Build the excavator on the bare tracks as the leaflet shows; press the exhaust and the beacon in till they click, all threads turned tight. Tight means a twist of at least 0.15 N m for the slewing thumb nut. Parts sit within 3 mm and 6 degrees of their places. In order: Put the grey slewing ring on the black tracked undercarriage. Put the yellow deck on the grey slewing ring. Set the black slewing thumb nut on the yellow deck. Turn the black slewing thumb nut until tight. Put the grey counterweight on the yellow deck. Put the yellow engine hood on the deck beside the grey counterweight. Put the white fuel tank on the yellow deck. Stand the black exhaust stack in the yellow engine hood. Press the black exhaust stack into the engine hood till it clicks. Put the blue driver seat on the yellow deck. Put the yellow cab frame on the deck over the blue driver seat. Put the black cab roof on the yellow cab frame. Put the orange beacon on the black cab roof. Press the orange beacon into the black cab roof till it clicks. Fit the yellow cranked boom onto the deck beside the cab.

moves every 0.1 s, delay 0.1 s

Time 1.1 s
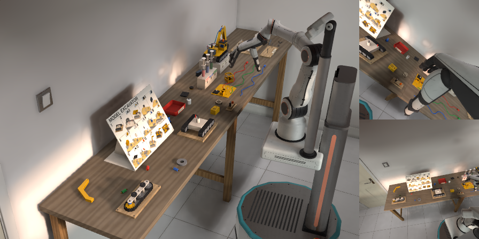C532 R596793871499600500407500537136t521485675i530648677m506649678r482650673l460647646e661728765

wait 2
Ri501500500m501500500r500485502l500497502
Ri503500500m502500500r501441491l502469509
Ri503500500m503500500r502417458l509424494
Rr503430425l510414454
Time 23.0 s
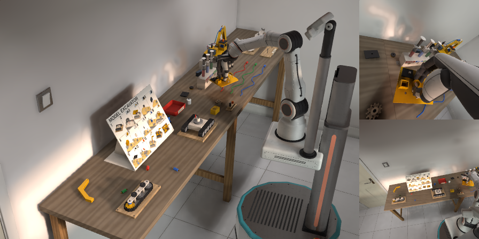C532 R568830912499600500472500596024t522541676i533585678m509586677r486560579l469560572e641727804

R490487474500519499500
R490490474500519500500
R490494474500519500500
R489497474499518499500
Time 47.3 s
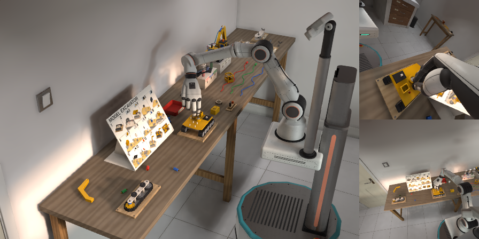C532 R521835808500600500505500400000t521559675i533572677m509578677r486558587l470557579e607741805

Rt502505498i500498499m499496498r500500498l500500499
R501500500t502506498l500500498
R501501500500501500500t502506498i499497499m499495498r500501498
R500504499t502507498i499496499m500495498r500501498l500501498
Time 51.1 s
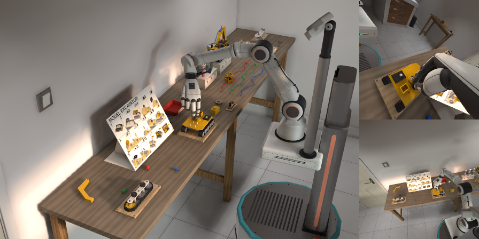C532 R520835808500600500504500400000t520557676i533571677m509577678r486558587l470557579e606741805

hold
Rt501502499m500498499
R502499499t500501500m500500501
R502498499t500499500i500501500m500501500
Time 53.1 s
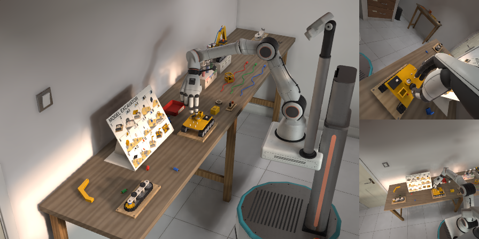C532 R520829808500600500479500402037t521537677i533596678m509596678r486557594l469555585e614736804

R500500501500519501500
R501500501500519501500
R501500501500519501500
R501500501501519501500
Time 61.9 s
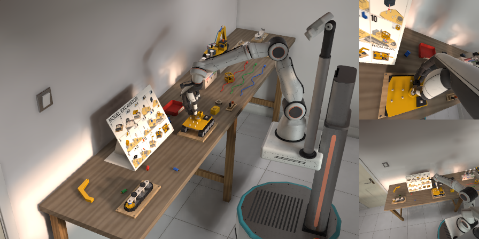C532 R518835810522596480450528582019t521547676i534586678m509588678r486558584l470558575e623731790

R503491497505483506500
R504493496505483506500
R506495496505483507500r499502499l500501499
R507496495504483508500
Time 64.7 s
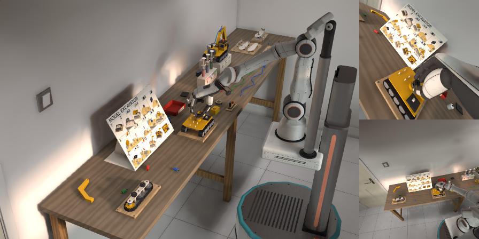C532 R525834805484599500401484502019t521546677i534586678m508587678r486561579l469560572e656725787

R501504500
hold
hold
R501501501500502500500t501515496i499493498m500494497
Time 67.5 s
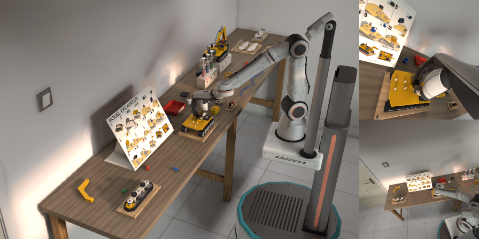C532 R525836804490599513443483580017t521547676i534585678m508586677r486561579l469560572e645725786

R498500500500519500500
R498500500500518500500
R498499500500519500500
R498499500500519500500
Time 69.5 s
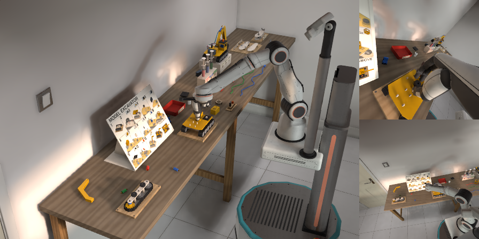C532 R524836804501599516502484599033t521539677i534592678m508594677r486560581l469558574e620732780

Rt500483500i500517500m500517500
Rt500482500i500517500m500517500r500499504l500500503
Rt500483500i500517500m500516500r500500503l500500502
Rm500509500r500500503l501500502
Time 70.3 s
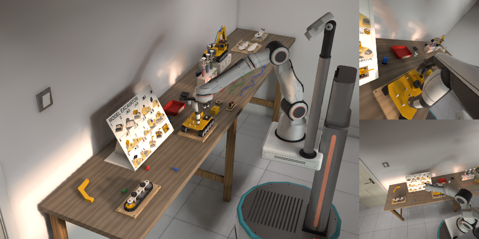C532 R524836804501599516502484599098t521507677i534626678m509626678r486557593l470556584e620732780

R501492502
R502493507497500500500
R502497513494500500500
R502499517493500500500
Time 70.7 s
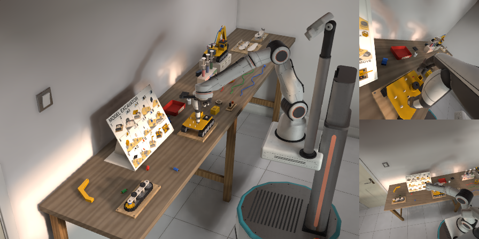C532 R524834805501599513502487599098t521507677i534626678m509626678r486557594l470556585e621731781

R502499518492500501500
R502499516493500501500
R502500513494500500500
R502504509
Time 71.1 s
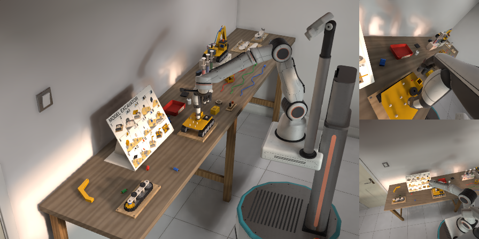C532 R525834812500600502502498600098t521507677i534626678m509626678r486557594l470556585e624730785

R501506506
R494505510
R487502517
R490500522
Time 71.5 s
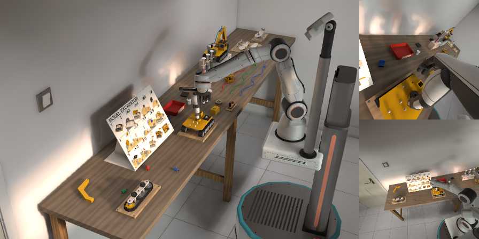C532 R523836815500600500502500600102t520502676i534626678m509626678r486557594l470556585e623730786

R500500525t502507501
R513500520t499509501
R522500511t496509501
R523500497t491505500
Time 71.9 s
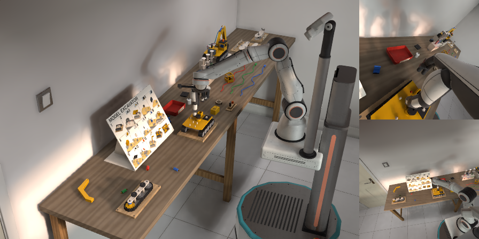C532 R522836823500600500503500600099t529505677i534626678m509626678r486557594l470556585e622731788

R520500487t489500499
R508500480t492494499
R496500477t494489499
R485500484t500486500
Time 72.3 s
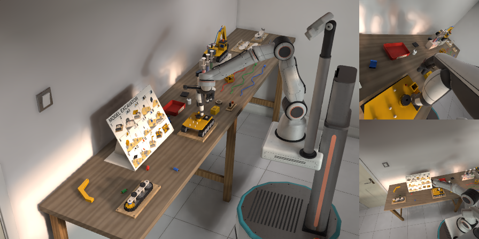C532 R529836819500600500503500600087t515518676i534626678m509626678r486557594l470556585e628729787

R478499495t506486500
R480499508t512493501
R487499518t514501501
R500499523t511506501
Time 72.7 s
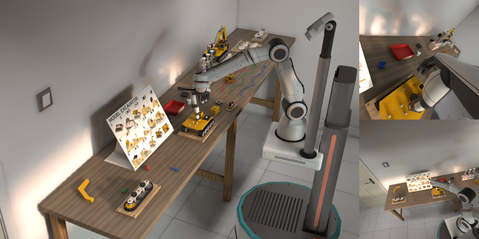C532 R521836817501600500502500600108t518497676i534626678m509626678r486557594l470556585e622731786

R512500521t505509501
R521500511t499509501
R524500498t494508500
R520500487t490506500
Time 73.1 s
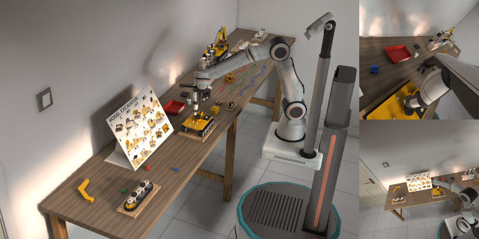C532 R525836824499600500503500600097t537508677i534626678m509626678r486557594l470556585e624730788

R511501479t487496500
R497501478t487488500
R486502482t488478500
R480502491t496471500
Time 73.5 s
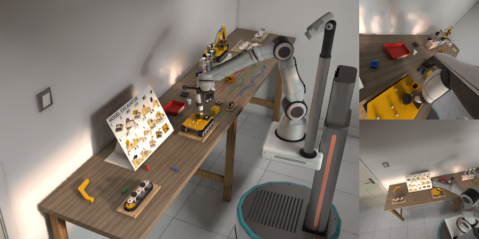C532 R528836818500600500503500600075t514529675i534626678m509626678r486557594l470556585e627729787

R479501502t506467500
R485501513t512475500
R496500521t518493501
R510501520t517503501
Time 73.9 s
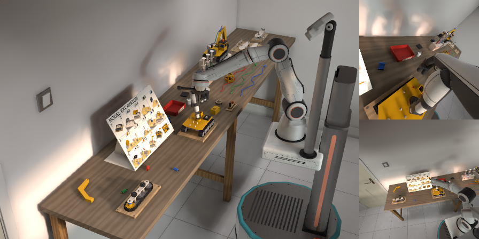C532 R521836819501600499501501600115t513490674i534626678m509626678r486557594l470556585e621731787

R520502513t510510501
R524502500t501514501
R521503489t495514501
R512504481t489512502
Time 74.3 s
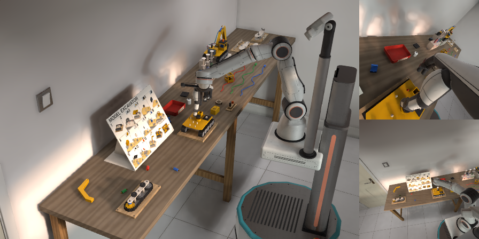C532 R526836823499600499503501600109t541496675i534626678m509626678r486557594l470556585e626729788

R502504479t477509502
R492505485
R486506495t475500500
R486506508t479502500
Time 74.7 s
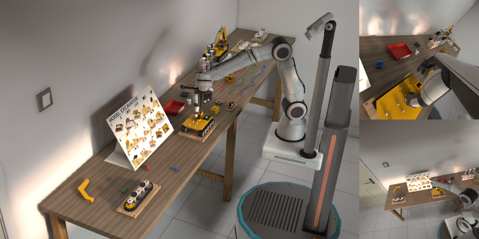C532 R524835816499600499504501600097t530508676i534626678m509626678r486557594l470556585e625730787

R492504518t483503499
R503502522t488506500
R514503521t490510500
R524504510t489511500
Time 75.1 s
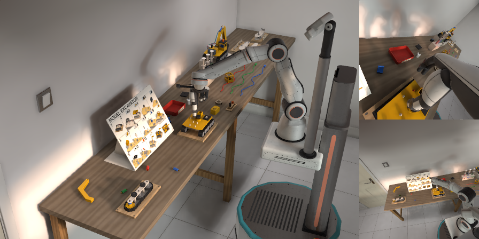C532 R520836822500600499504501600102t522503676i534626678m509626678r486557594l470556585e621731788

R528504498t486509499
R519502486t492500499
R508500480t504496500
R495500481t509494501
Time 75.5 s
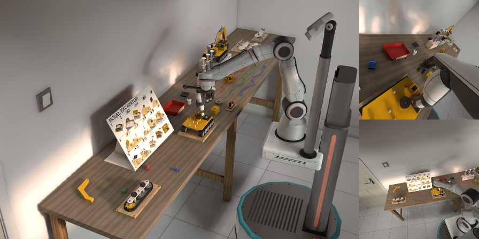C532 R529837822500600500503501600092t510513676i534626678m509626678r486557594l470556585e628729788

R486500487t510495501
R480499497t510495501
R479499509t513500501
R487499519t512505501
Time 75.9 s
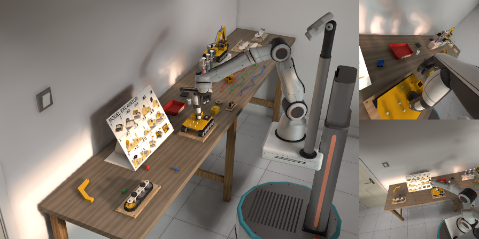C532 R523837816501600500502500600105t516499676i534626678m509626678r486557594l470556585e624730786

R498499524t510510501
R503499517t503510501
R503499507t499508501
Rt496502500
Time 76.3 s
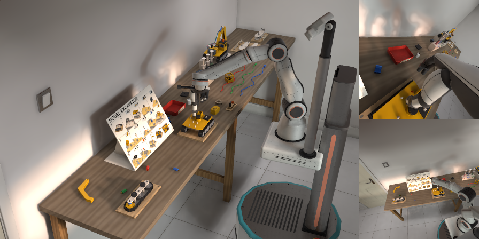C532 R521837823500600500502500600097t527508677i534626678m509626678r486557594l470556585e621731788

Rt495498500
R501498501t496500500m500498500
R502493506t497506500i500494500m500492500
R503488509500499500500t497510500i500490500m500488500
R503490503500493500500t498509500i500490500m500488500
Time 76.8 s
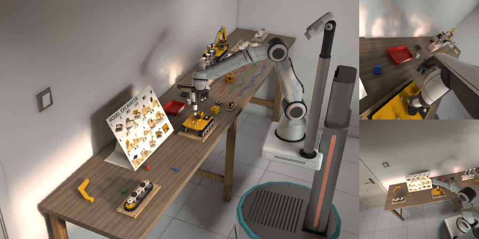C532 R521836824500600500502500600092t523511677i534625678m509623678r486557594l470556585e622731788

R503496493500487500500t499509500i500489500m500488500
R503499488500484500500t500509500i500489500m500488500
R503499488500483501500t500509500i500488500m500488500
R503500489499483501500t500510500i500487500m500488500
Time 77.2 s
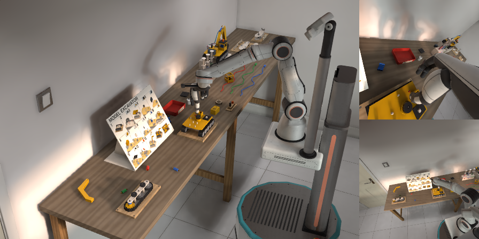C532 R522834822501600500486500599064t521523677i534610679m509607678r486557594l470556585e628729788

R503500489499483500500t500511500i500486500m500490500
R503499490500483500500t500511500i500493500m500495500
R503499490500483501500t500502499i500497499
R503500491500483501500t500506498i500495499m500496499r500501498l501500499
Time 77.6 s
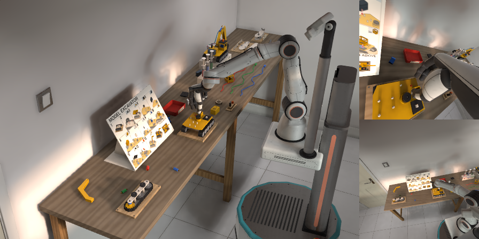C532 R523834818501600500460500592037t521536677i534594679m509594678r486557594l470556585e636727788

R502500491499483500500t500501500i500499500m501500500r499500500l501500500
R502500491499483500500t501506499i499497499m500498499r500500499l500500499
R502499491500483501500t502510498i499496498m500496498r500500496l500500496
R503499490500483501500t501497501i500501500m500500501r500500501l500500501
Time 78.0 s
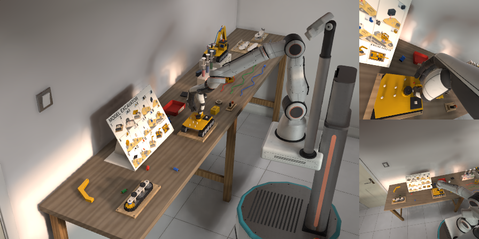C532 R523834814501600500440500580029t520542676i534592678m509592678r486557593l470556584e642726788

R503499489499483500500t501493502m500502501r500500502l500500502
R503500489499483500500t502488503
R503500489499483500500t501494501m500501500
R503500489499484500500
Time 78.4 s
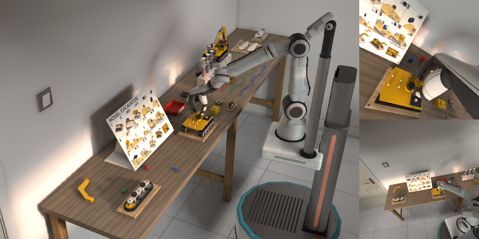C532 R524834810500600501421500561029t521542676i533592678m509592678r486557594l469556585e648725788

R503500489499485500500t500501500
R502501493499490501500
R501503498t500502500
R501506500
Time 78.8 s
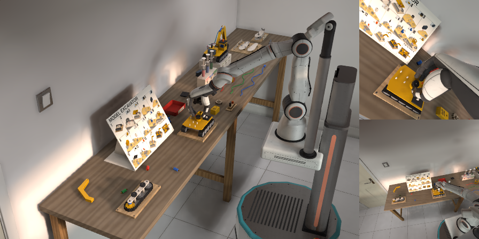C532 R525834804500600500408500540032t522539677i533593678m509593678r486557594l469556585e651725788

R501507501
R501504501500500500500
hold
hold
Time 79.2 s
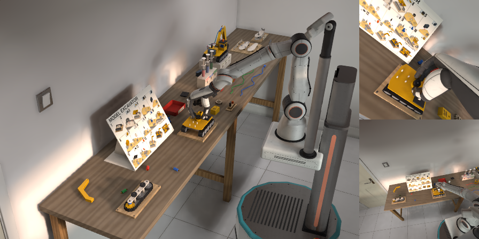C532 R525837804500600500408500540031t522540677i533593678m509593678r486557594l469556585e650725788

R500499501t500502500i500499500m500498500
R500498502t500505500i500496500m500495500
Rm500495500
Rt499505500i500496500m500495500
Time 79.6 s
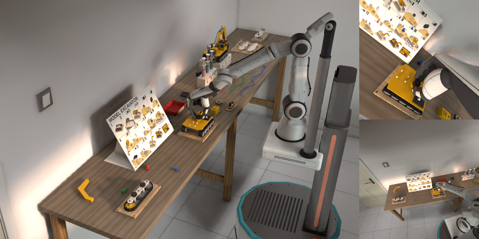C532 R525837805500600500408500540025t522543677i533590678m509589678r486557594l469556585e650725788

Rt499500500i500496500m500495500
R500499500500502500500i500496500m500495500
R501500500500510500500i500496500m500500499
R501500500500520500500i500495500m500501499
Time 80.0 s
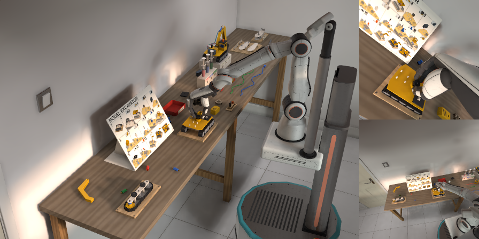C532 R525837805500600500409500541022t521543677i534586678m509586679r486557594l469556585e649725788

R501500500500529500500t500506499i500499500m500496499
R500500500500535500500t501515496i499495498m499491498r500501497l501500497
R500499501500540499500t502523493i498491496m499487496r500500496l501501496
R499499501500545499500t504526491i498489495m499487494r500500496
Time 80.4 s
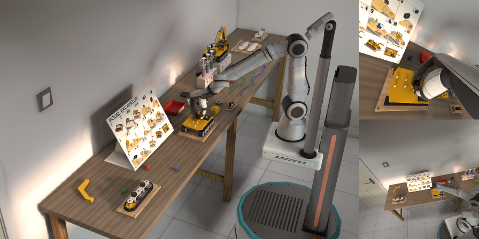C532 R525837805499600499432500573019t520545677i534584678m509585678r486557593l470556584e644725787

R499499501501548499500i498489496m499487494r500500496l501501496
R499498501501549499500i498491497r500500496
R499498502500550500500t505526492r500500496l501501497
R499498502500551500500r500501496l500501497
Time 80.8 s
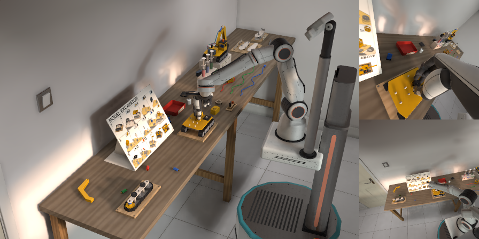C532 R525837804499600500506500600016t518546676i534582677m508585678r486557587l470557579e626730784

R500498502500550499500
R500498503499550499500t511526492m500486494r499501496l500501497
R501498503499552500500
R502499502499550500500t512526492i498494498m500484493r499501497l500501497
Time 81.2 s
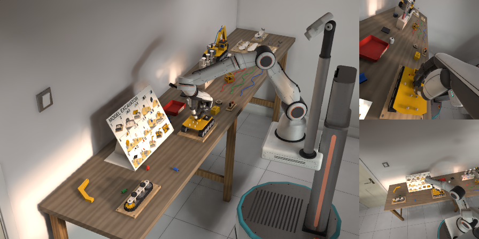C532 R524837805499600501572500569016t516546676i533580677m509586679r486558583l470559575e605739784

R501499501499542500500
R501500501499522499500t513526492m499482492r500502498
R502500499t508524492i499496499m498479491l500500499
R502500499499501500500
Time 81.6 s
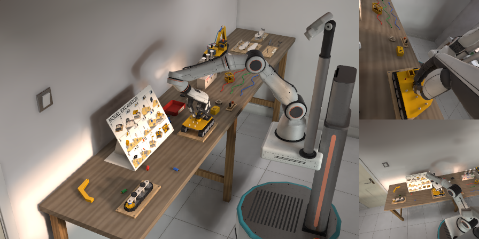C532 R524836805500600501596500529015t519547676i533579676m510588680r486560580l469559573e595747788

hold
hold
R502501499499521500500
R502501499499541500500
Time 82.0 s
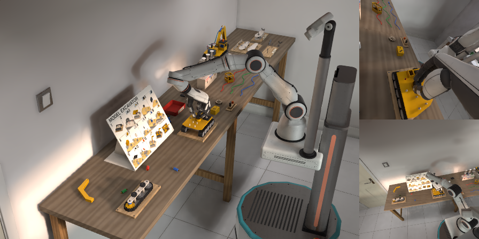C532 R524836805500600501597500526015t519547676i533579677m509588680r486560580l469559572e595747788

R502502500499549500500
R502502498498548501500t503520493i500499499m499479489r499501499
R500502496498548502500t499515495i500501500m499478490
R499502496498543501500t497515494i500498499m499481492
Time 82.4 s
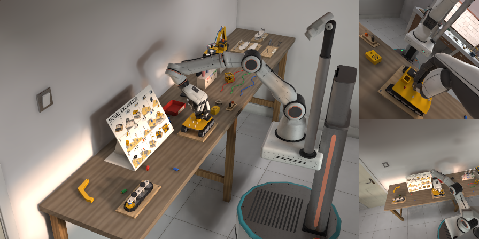C532 R525836806501600502590500456004t528557673i532576675m509590680r485561579l469559572e592750797

R498501497498526501500
R498502496
R498502496498502502500
hold
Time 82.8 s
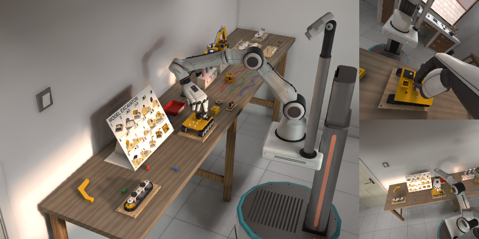C532 R525836806501600501572500431005t526556674i532574675m510591680r485561579l468559572e595749801

hold
R497501496t498511496m498485494
Rt499504499i499500500m499495498
R497500494t500499500i500501500m500501500
R497499493t500499500i500501500
R497497493t500498500i500502500m500501500
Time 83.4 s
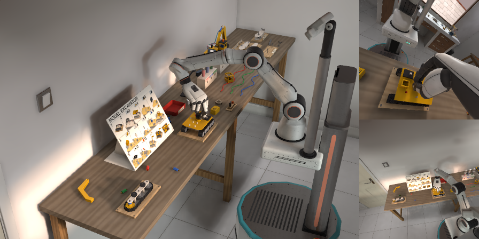C532 R525836806501600501572500431007t526555674i532575675m510593681r485561579l468559572e595748801

R497496493499497501500t499498500i500503500m500501499
R498497494499481501500t498493501i500509501m500504499r500499502l500499502
R499498497499464500500t497490502i500513502m499502499
R500499498500455500500t496489502i500515503m499500499r500497509l501497507
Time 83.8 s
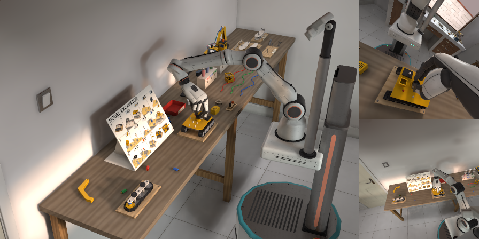C532 R524835804500600500584500446018t526550675i533582675m510596680r485560580l468559573e594749800

R501499499500452499500i500509502m499497498r500498506l501499504
R501499499500449499500i500502501l502498507
R501499499501447499500r500500503l501499506
R502499499501446499500t499499500
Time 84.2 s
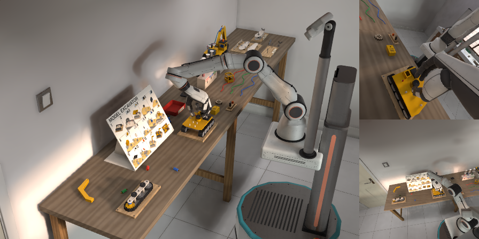C532 R524835804499600499600501507031t522541676i533594678m509594678r485558587l469557579e593748791

R502498500501445499500r500500503
R501498500501447500500r500500503l501500501
R501499500501447500500r500500503l501500501
R502499499501445500500r500500503
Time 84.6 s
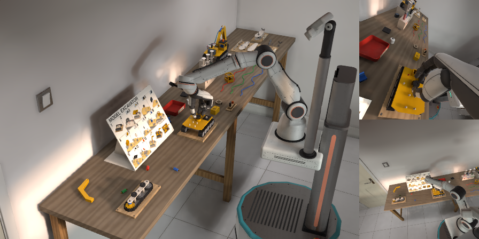C532 R524835804500600499556501583032t522540676i533593678m509594678r486557592l470555584e606739784

R502499499501446500500
R503499499500448500500
R503499500500449500500
R503499500500450501500
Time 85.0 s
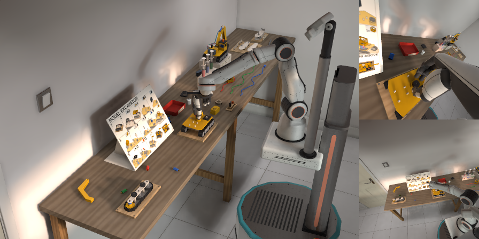C532 R525835804501600500479501598032t522540676i533593678m509594678r486557594l470556585e628729784

R502499499500451501500
R502499500500455501500
R502499501499464501500
R502499501499471502500
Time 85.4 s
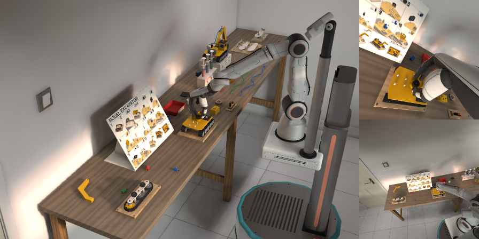C532 R525835805502600500422501562032t522540676i533593678m509594678r486557594l470556585e646725788

R501498501500476502500
R501498501500479501500
R500498501499482501500
R501499502499483501500
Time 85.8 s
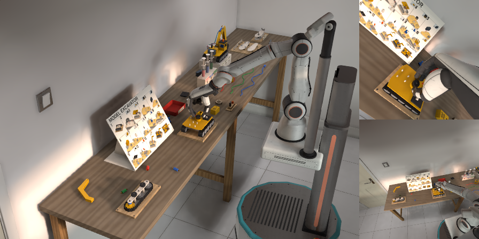C532 R525835805501600500405501531032t522540676i533593678m509594678r486557594l470556585e650725788

R501500502500484501500
R500500501500485500500
R500500501500485500500
R501499501499483500500
